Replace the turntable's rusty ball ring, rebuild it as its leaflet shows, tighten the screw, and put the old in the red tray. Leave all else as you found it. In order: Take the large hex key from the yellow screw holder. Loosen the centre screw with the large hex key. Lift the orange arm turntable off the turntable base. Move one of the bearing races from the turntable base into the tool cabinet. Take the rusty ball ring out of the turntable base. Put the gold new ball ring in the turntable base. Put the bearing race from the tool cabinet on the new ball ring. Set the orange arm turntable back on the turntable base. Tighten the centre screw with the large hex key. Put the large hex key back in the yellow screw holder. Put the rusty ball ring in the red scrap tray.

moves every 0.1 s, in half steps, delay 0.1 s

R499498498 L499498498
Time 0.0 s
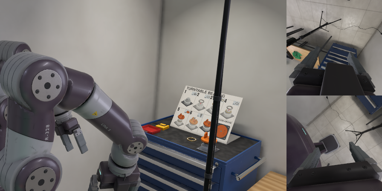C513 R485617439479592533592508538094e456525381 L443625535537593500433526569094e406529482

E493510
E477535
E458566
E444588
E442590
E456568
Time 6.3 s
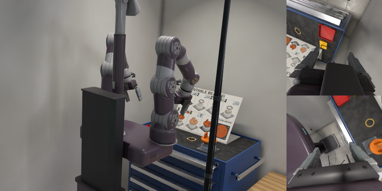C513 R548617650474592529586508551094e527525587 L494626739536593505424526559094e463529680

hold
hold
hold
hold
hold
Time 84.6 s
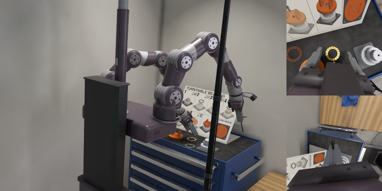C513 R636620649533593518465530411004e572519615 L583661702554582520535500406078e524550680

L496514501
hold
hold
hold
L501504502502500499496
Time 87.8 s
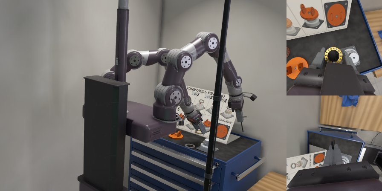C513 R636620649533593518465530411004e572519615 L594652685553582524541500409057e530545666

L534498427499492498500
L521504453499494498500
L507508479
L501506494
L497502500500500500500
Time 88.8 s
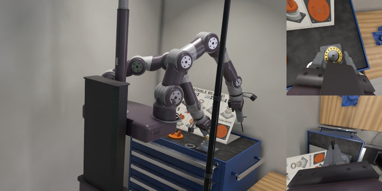C513 R636620649533593518465530411004e572519615 L602654669551581527547500412057e535549654

L496516501
L497516500
L496512498500500500516
L496506498
hold
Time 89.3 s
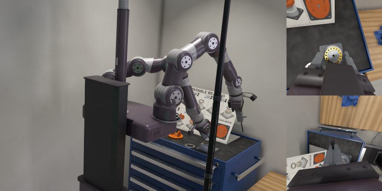C513 R636620649533593518465530411004e572519615 L602659670551582528547500412073e536552654

hold
hold
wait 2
L496486501
L491472502500502500506
L472466507500508500500
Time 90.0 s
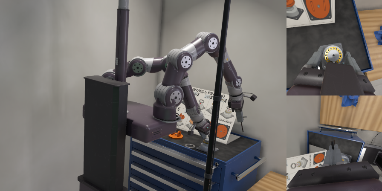C513 R636620649533593518465530411004e572519615 L602658670551581527547500412076e536552654

L447468514498518501500
L421480522498526501500
L402494525500532500500
L401510523500532500500
L415522519498530501500
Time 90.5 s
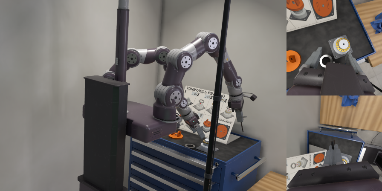C513 R636620649533593518465530411004e572519615 L585653674556581516528500404079e527542661

L448536511498518501500
L475546504
L493544501500502500500
L496536498
L497518500
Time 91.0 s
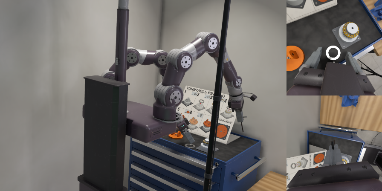C513 R636621649533593518465530411004e572519615 L576663676557582509516500401079e525547667

hold
L496498501
hold
L497500500500500500494
L503504500
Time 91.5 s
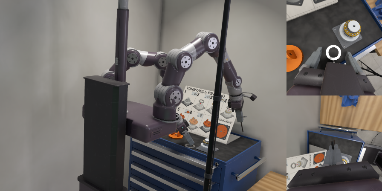C513 R636620649533593518465530411004e572519615 L575665676557582509517500401079e526550668

L507510502
L510516502
L511520501
L508520501
L501516502
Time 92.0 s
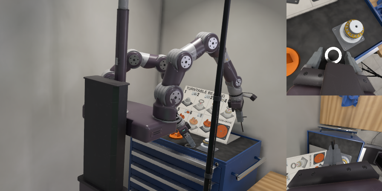C513 R636620649533593518465530411004e572519615 L578669677556582509517500401073e528554668

hold
hold
L497498500500500500479
hold
hold
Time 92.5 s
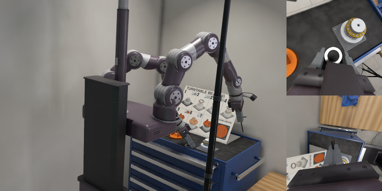C513 R636620649533593518465530411004e572519615 L579670677556582509517500401058e528556668

hold
L497498500502500499494
hold
hold
L497488500
L497476500
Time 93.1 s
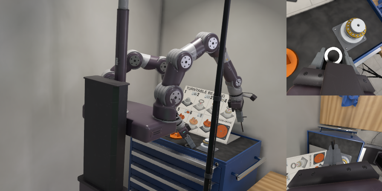C513 R636620649533593518465530411004e572519615 L579670677557582510517500401058e528556668

L497460500
L497446500
L497440500
L502442499500498500500
L518452493500492500500
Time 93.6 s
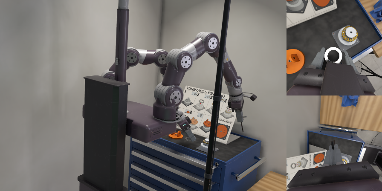C513 R636620649533593518465530411004e572519615 L578658677557582510517500401058e525546667

L538464487500484503500
L565480482500474503500
L581492476500468500500
L583498472502466499500
L570500475502470499500
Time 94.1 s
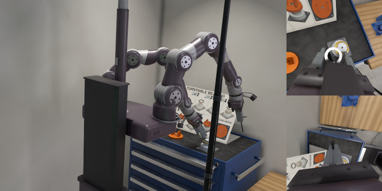C513 R636620649533593518465530411004e572519615 L594653673553583521536500407058e528543660

L540504483499482498500
L515508493499492498500
L502506499
hold
hold
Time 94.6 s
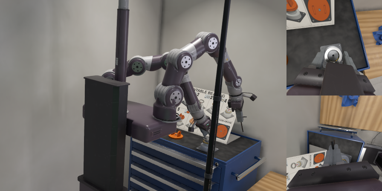C513 R636620649533593518465530411004e572519615 L602654669550582527547500412058e535548654

hold
L498504501502500499500
L497512502
L496516501
L496514501500500500516
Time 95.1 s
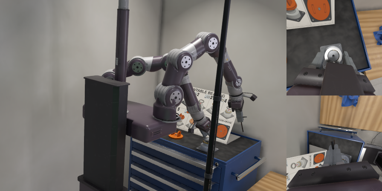C513 R636620649533593518465530411004e572519615 L602656670550582527547500412058e535550654

hold
L497502500
hold
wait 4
L496496501
hold
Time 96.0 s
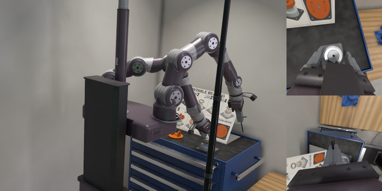C513 R636620649533593518465530411004e572519615 L602658670550582527547501412074e536552654

L496498501
hold
hold
L494488499
L491478502
L478472517500496500500
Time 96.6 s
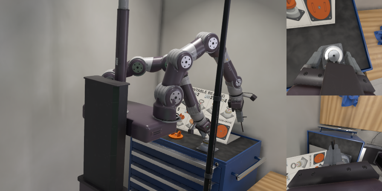C513 R636620649533593518465530411004e572519615 L602656670550582527547500412074e536551654

L459474535500490500500
L437486553500486500500
L423494567500484500500
L416500575500482500500
L415500573500480500500
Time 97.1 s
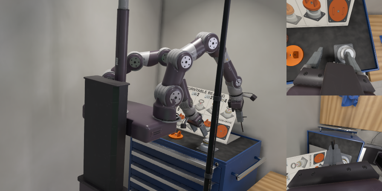C513 R636620649533593518465530411004e572519615 L589652682547582532556500417074e531543660

L415500573500480500500
L415500573500480500500
L413500574500480500500
L417500572503480500500
L429506562503484500500
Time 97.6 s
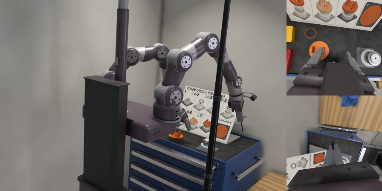C513 R636620649533593518465530411004e572519615 L567653701542582539569499428074e523539671

L443514548502486499500
L464520529
L483522511
L494514502
hold
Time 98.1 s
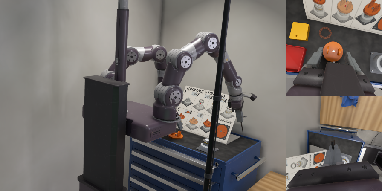C513 R636620649533593518465530411004e572519615 L558657709539582543574499433074e520542679

hold
hold
L502506506
L507514512
L511528514
L510536512500500503500
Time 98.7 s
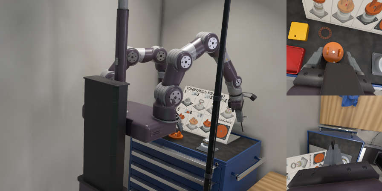C513 R636620649533593518465530411004e572519615 L559659711539582543575500433074e521544680

L503534507
L498524501
L496512498
hold
hold
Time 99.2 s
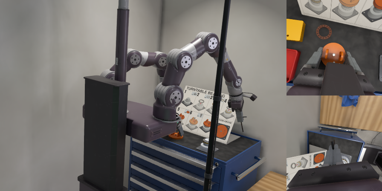C513 R636620649533593518465530411004e572519615 L560667712537582543575501434074e524551681

L497498500500500497460
L498498501499500498460
L498498501500500500460
L497498500500500500490
L496498498500500500490
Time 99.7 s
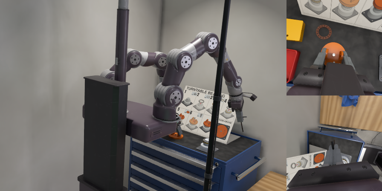C513 R636620649533593518465530411004e572519615 L560667712538582543575500433051e524551682

L497498500500500500490
hold
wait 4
L497484500
L497470500
L497452500
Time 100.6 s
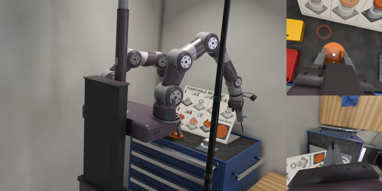C513 R636620649533593518465530411004e572519615 L560666712538582543575500433051e524550681

L497440500
L499434498
L504438492
L526458469
L552480443
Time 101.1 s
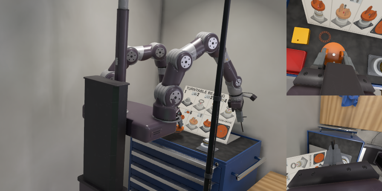C513 R636620649533593518465530411004e572519615 L561651712538582543575500433051e519538679

L571492425500502500500
L577496418
L578498415
L576498416
L575496417
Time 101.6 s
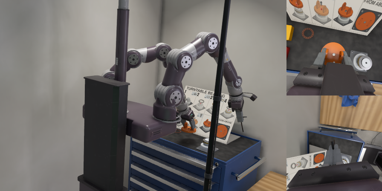C513 R636621649533593518465530411004e572519615 L579649693538582543574501433051e527538664

L573496418
L571498423
L563500432
L542502453
L521506475
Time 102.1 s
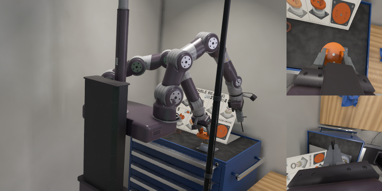C513 R636620649533593518465530411004e572519615 L598649673538582543574501433051e534546651

hold
L499500498
hold
hold
L497502500500502500500
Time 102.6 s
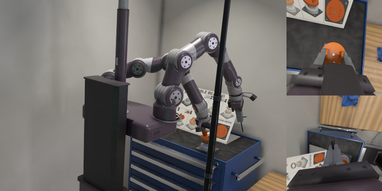C513 R636620649533593518465530411004e572519615 L601650670538582542574500433051e535549649

L497508500
L496512501
L496510501502500499526
hold
hold
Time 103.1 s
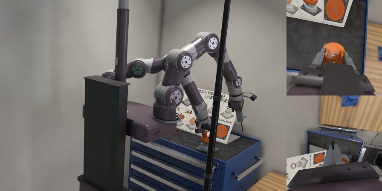C513 R636620649533593518465530411004e572519615 L601653670539582542573500432072e536550649

L497500500
L497500500
hold
hold
R485498507497494502500 L489496493
R470500514491488505500 L482494484
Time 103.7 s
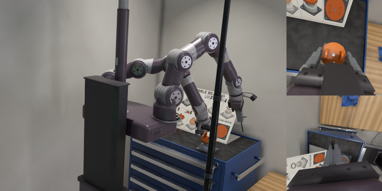C513 R636620649533593518465530411004e572519615 L601653670539582543573500432077e536551649

R446504528485478510500 L469490471499502498500
R426506542481470515500 L456488464499504498503
R408508551479462519500 L448488467498514501500
R398508556478458523500 L447490476500524503500
R397508560480456526500 L450494486500532503500
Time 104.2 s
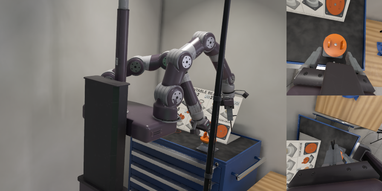C513 R622622657521597511483514403004e569519621 L593651663541582540570500429080e533545645

R401510556483456527500 L454496493498534501500
R427524540488468520500 L456496497500532500500
R455534523494480512500 L459496497500532500500
R476536509498492507500 L466496496500528500500
R491528502 L473496496500520500500
